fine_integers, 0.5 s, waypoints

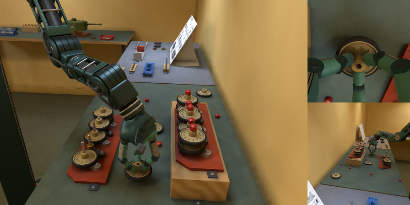R 199 -538 53, -1 -1 -100, -59 81 0, 16, tips 0 -16 152, 14 8 152, -15 8 152. Base. Camera -33 -985 500, 47 76 -46, 86 -52 2
19894,-53819,5270,9732,-29797,67,1617,0,-1642,15210,1363,787,15239,-1472,850,15219,0,0,0

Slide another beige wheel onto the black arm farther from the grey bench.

17773,-44725,11766,13473,-28379,17,77,0,-431,14602,-339,-214,14238,241,-158,14340,-4,1,0
